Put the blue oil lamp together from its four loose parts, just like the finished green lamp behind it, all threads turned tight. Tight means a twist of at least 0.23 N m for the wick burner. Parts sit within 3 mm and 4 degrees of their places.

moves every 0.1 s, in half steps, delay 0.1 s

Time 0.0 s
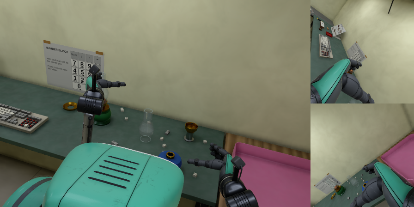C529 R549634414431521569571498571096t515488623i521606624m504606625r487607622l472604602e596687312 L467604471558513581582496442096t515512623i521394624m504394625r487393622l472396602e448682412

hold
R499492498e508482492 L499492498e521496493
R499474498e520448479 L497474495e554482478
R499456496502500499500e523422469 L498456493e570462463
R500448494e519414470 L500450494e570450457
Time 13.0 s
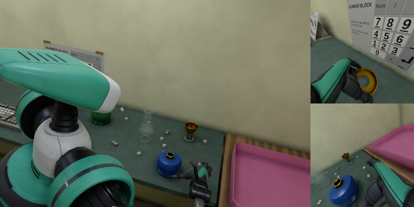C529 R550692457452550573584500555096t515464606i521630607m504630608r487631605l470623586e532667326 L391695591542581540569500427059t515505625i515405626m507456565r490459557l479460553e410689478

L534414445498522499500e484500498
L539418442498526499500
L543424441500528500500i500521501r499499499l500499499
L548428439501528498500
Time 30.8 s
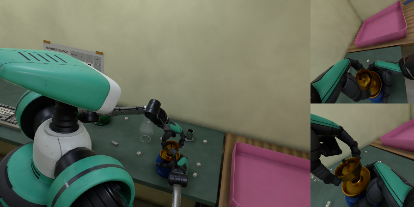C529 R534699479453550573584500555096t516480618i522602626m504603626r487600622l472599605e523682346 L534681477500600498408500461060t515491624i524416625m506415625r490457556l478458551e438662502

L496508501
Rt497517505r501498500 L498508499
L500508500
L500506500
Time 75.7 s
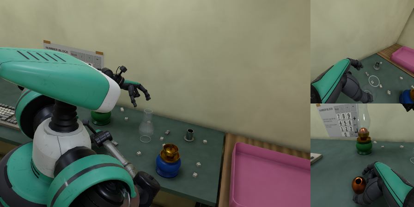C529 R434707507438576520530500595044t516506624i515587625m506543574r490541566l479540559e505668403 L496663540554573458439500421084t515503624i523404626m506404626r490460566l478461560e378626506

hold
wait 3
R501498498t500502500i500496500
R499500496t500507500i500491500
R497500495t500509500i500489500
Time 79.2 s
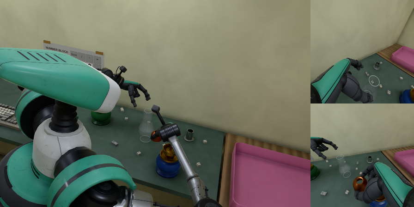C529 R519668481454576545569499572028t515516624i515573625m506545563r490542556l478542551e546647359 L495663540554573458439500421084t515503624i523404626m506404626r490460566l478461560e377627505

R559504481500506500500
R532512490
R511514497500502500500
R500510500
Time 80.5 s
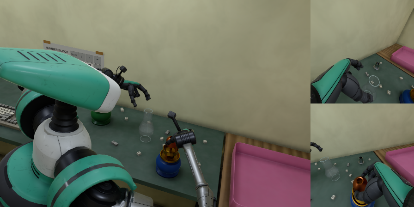C529 R533671477456576548573499569028t515516624i515573625m506545563r490542556l478542551e547647353 L496663540554573458439500421084t515503624i523404626m506404626r490460566l478461560e377626505

R501512502498500499500
R501510502
R502508501
R500510500
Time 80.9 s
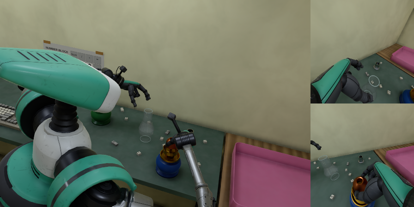C529 R533673478456577547573499569028t515516624i515573625m506545563r490542556l478542551e546648353 L496663540554573458439500421084t515503624i523404626m506404626r490460566l478461560e377626505

R500512500t502515498r500501500
R500512500
R500510500
R500510500
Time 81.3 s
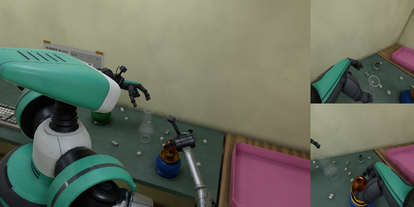C529 R533676478456577547573499569029t516515624i515573625m506545563r490543556l478542551e546649353 L496663540554573458439500421084t515503624i523404626m506404626r490460566l478461560e377626505

R500510500
R501512498
R501510498
R501508498
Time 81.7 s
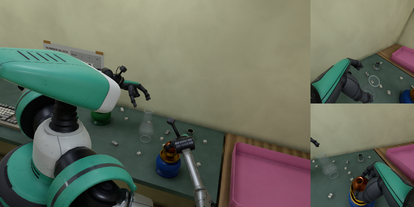C529 R533679478456577547573499569029t516515624i515573625m506545563r490543556l478542551e546650353 L496663540554573458439500421084t515503624i523404626m506404626r490460566l478461560e377626505

R500504500
hold
hold
Rt501513498i501488497 L503504497t500499500m500501500
Rt500506499i500495499 L506508493t500493500i500506500m500507500
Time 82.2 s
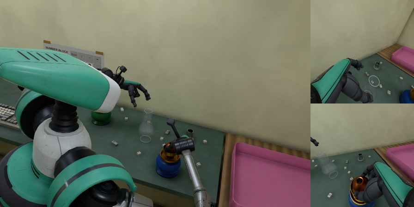C529 R533680478456577547573499569029t516515624i515573625m506545563r490543556l478542551e546650353 L496663540554573458439500421084t515503624i523404626m506404626r490460566l478461560e377626505

Rt500499500i500501500 L511514489t500495500i500510500m500510500
L516522486t499496500m500505500
Rt500498500i500501500 L519528483t499496500i500503500m500504500
R500498500t500497500i500502500 L522530481t500497500i500499500
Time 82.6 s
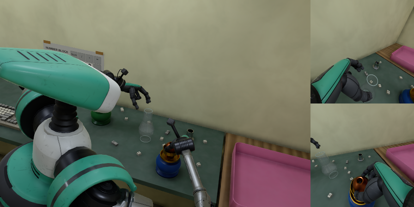C529 R533679478456577547573499568030t516514624i515574625m506545563r490543556l478542551e546650353 L497665539554573458439500421071t516497625i523412626m506411626r490460566l478461560e379626506

R498490499t500495500i500505500m500500501 L522528481t501488500i500504500m500506499r500500498l500499498
R499478498t499492500i500510500m500499505r500500503l500500503 L519526483t501500500i500499500m500501500r500501500l501500500
R502460494t499496500i500507500m500498507r500498506l501498505 L516522486t500490500i500505500m500505500r500500499l501500499
R506450487t499501500m500499507r500499504l500499503 L513518489t499503500i500499500m500498501r500500501l500500501
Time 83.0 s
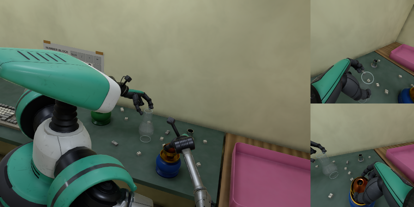C529 R533677478456577547573499569038t516509624i515580626m506544564r490543557l478542552e546649353 L502673534554573458439500421059t516489625i523415626m506416625r490460565l479461559e382625508

R517460455m500500506r500498505l501498504 L508512492m500498500
R526480422 L505506495l500500501
R531498405m500500503r500498503l501499503
R533506403r500500502 L501500498m500499500
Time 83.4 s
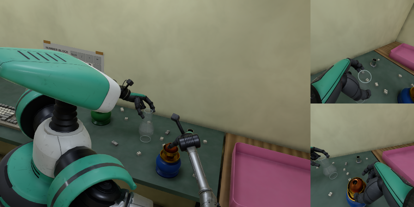C529 R537670469457577547573499568039t515510624i515584625m506543573r490541563l479539558e547645344 L505676533554573458439500421062t515491625i523414626m506414625r490460566l478461559e384625509

R530508415r500500502l500500501
R523504432l500500501
R514500456
R509500475
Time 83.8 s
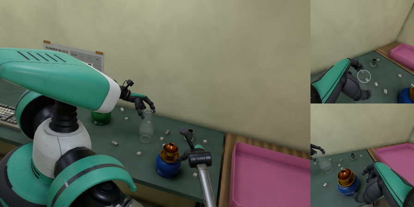C529 R543671452457577547573499568038t515510624i515584625m506543574r490540566l479539559e544642325 L505676533554573458439500421063t515492625i523414626m506414625r490460566l479461560e384625509

hold
R501500496
hold
hold
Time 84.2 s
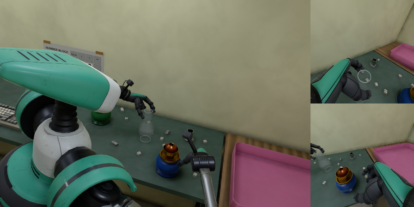C529 R544671447456577547573499569038t515510624i515584625m506543574r490540566l479539560e542641322 L505676533554573458439500421063t515492625i523414626m506414625r490460566l479461560e384625509

L500496500t500498500i500501500m500503500
L502494501t500493500i500507500m500509500
L502494501t500489500i500510500m500512500
Lt500490500i500511500m500512500
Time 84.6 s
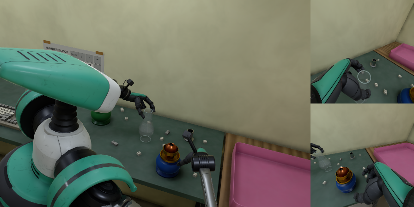C529 R544671447456577547573499569038t515510624i515584625m506543574r490540566l479539560e542641322 L505675533554573458439500421054t515488625i523418626m506420626r490460566l479461560e384625509

L500498500t500490500i500512500m500513500
Lt500498500i500513500m500503500
Lt501495499i500501499m500502498r500500499l500500499
Lt501486497i500501498m499504497r500500497l500500497
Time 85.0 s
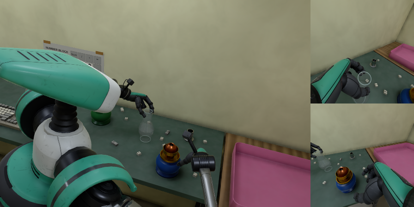C529 R544671447456577547573499569038t515510624i515584625m506543574r490540566l479539560e542641322 L505675533554573458439500421040t515484625i524430627m507428626r490460566l479461560e384625509

L500494500t502483496i499502498m499506497l501500497
L500482500t501489498i499503499m500506499r500500497
L501466498t500489498i499506499m500509498r500500497l501499497
L502452494
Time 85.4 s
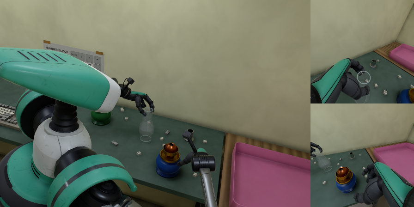C529 R544671447456577547573499569038t515510624i515584625m506543574r490540566l479539560e542641322 L505673533554573458439500421039t516481624i523427625m506426625r490460563l479461557e384625509

L509440482500502500500t500487498i500507499r500500497l500500498
L520434464500504500500t500485497m500509498r500500497l500500498
R500500500 L531434446500506500500t500483497i500507499m500510498l500500498
L537434435500506500500t501482497i499507499r500499498l500499498
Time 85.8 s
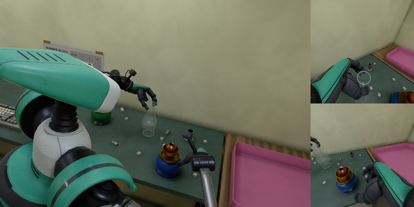C529 R544671447456577547573499569038t515510624i515584625m506543574r490540566l479539560e542641322 L508660528553573457438500422039t515481624i524428625m506427625r490460559l479460553e384624509

L540436430500506500500m500510497
L539438428500506500500r500499499l500499499e532474513
Re500496500 L539438428500506500500e535466510
L537440427500506500500r499499499l500499499
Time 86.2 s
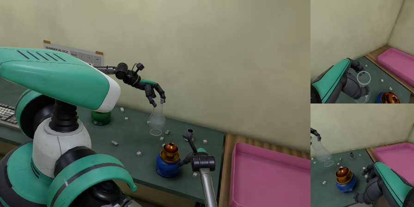C529 R544671447456577547573499569038t515510624i515584625m506543574r490540566l479539560e542641322 L516648514551573455435500424038t515481624i524428625m506427626r490459557l478459552e390620511

L537444425500508500500
L537442425501508498500
L536444423501506498500r500498499
L534448422498506499500e548458501
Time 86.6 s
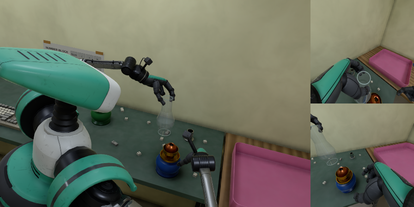C529 R544671447456577547573499569038t515510624i515584625m506543574r490540566l479539560e543640322 L525634496549573453431500428038t515481624i524429625m506427626r490458556l478458551e399613513

L533460424498506499500
L529478433500504500500
L522504450500504500500
L513524468
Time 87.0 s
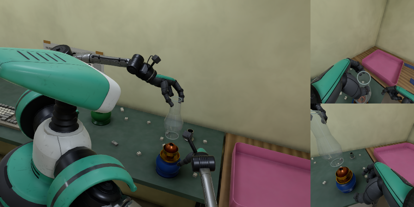C529 R544671447456577547573499569038t515510624i515584625m506543574r490540566l479539560e543640322 L531627482548573451428500430038t515481624i524429625m506427626r490457556l478458551e409605513

L504530485
L501526496
L500518500
L500510500
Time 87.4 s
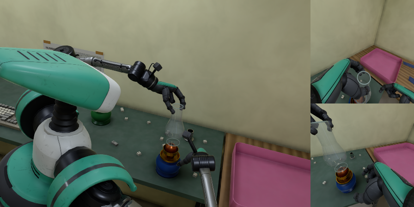C529 R544671447456577547573499569038t515510624i515584625m506543574r490540566l479539560e543640322 L533633478547573451428500431038t515481624i524429625m506427626r490457556l478458551e412606514

hold
L498502499
hold
hold
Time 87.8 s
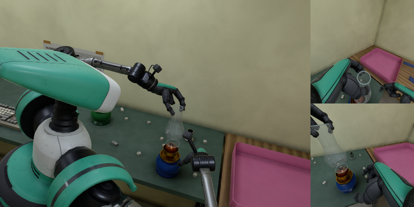C529 R544671447456577547573499569038t515510624i515584625m506543574r490540566l479539560e543640322 L533634478547573451428500431038t515481624i524429625m506427626r490457556l478458551e412606514

hold
L501502502502500501500
L501506502503500503500
L499508502503500503500
L500508500503500503500
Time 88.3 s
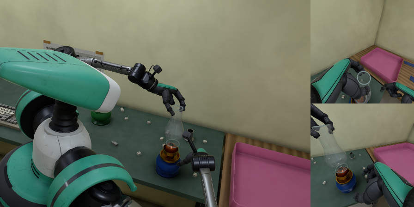C529 R544671447456577547573499569038t515510624i515584625m506543574r490540566l479539560e543640322 L533635478546574451428500431038t515481624i524429625m506427626r490457556l478458551e413606514

L500510500
L500510500501500502500
L499510502
L499510502502500501500
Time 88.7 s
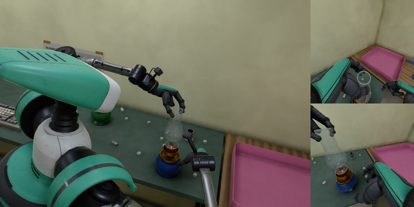C529 R544671447456577547573499569038t515510624i515584625m506543574r490540566l479539560e543640322 L533637479545576453428500431038t515481624i524429625m506427626r490457556l478458551e413606514

L500510500t500482496
L501510498
L500510500e498496499
L500510500
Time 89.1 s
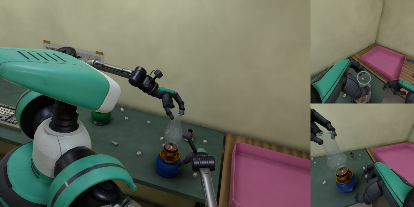C529 R544671447456577547573499569038t515510624i515584625m506543574r490540566l479539560e543640322 L533640479545576453428500431038t515481624i524429625m506427626r490457556l478458551e414607514

L500508500
L498510499
L498510499
L500510500
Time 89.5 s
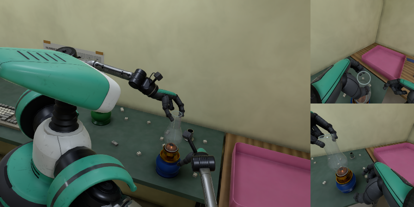C529 R544671447456577547573499569038t515510624i515584625m506543574r490540566l479539560e543640322 L533642479545576453428500431038t515481624i524429625m506427626r490457556l478458551e413607514

L500510500
L500512500
L498510499
L498508499
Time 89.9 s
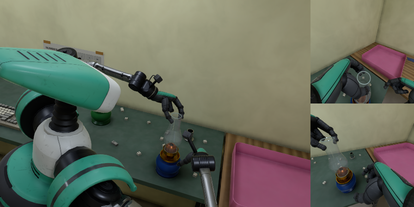C529 R544671447456577547573499569038t515510624i515584625m506543574r490540566l479539560e543640322 L533645479545576453428500431038t515481624i523429625m506427626r490457556l478458551e414608514

L500508500
hold
hold
Lt501484497i499506499
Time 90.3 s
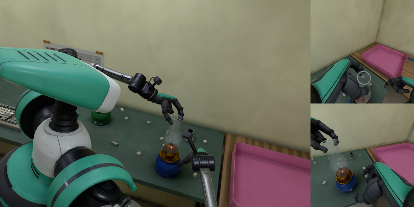C529 R544671447456577547573499569038t515510624i515584625m506543574r490540566l479539560e543640322 L533646479545576453428500431038t515481624i523428625m507427626r490457556l478458551e414608514

Lt500493499i500503500m500504499
Lt500501500i500499500m500499500
hold
Lt500501500i500498500m500498500
Lt500502500i500498500m500498500
L495494503t500504500i500496500m500496500
L492486508t500508500i500490500m500491500r500502504l500502504
L485472517t500508500i500489500m500490500r500501503l500501503
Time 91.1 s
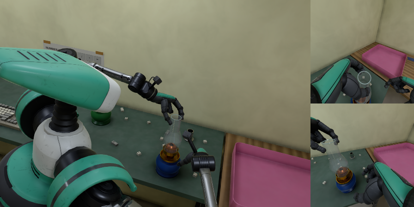C529 R544671447456577547573499569038t515510624i515584625m506543574r490540566l479539560e543640322 L533646479545576453428500431048t515486624i524424626m507422626r490457556l478458551e413609514

L477460523r500502506l501502506
L471452529r500501504
L467450537r500500504l500500503
L463460552r500500502l500500502
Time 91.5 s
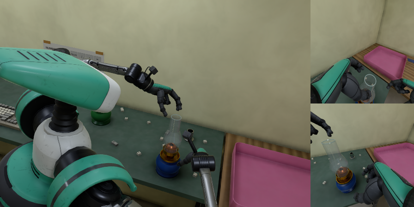C529 R544671447456577547573499569038t515510624i515584625m506543574r490540566l479539560e543640322 L528638484545576453428500431063t515492624i524414626m507414626r490459562l479461557e407609514

L461476566r500500502
L467490568r500500502
L474498555r500500502l501500501
L484500537r500501501
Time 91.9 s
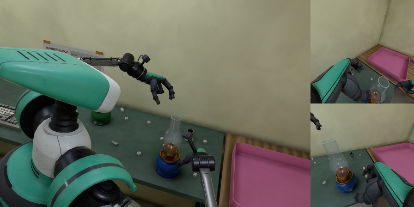C529 R544671447456577547573499569038t515510624i515584625m506543574r490540566l479539560e543640322 L520633498545576453427500431064t515493624i524414626m507413626r490459565l478461559e398613513

L491500518
L496498507
hold
hold
